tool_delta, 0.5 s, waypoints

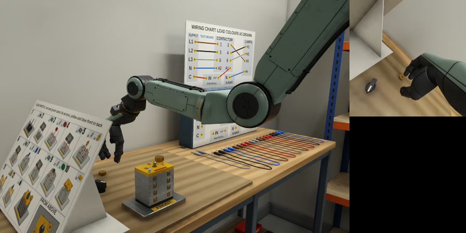R -204 306 896, 1 100 0, -81 1 59, 35, tips 19 29 149, 31 83 150, 8 83 150, -13 49 80. Base. Camera 399, 0 19 98, 100 -2 0

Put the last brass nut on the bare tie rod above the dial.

R499544521499501471499t500500500m500500500r500500500 B501500500
